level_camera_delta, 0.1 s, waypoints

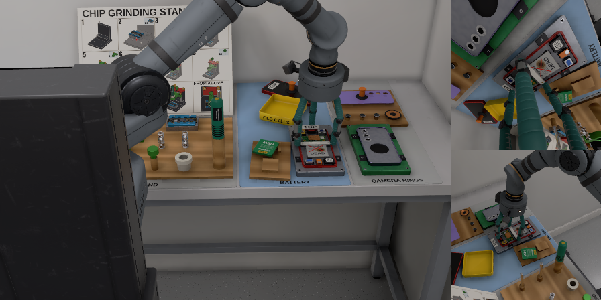R 204 729 1158, 0 98 18, 0 18 -98, 84. Base. Camera 1568, -1 55 83, 100 2 0

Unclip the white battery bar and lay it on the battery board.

R500496500500501499488 B500500500
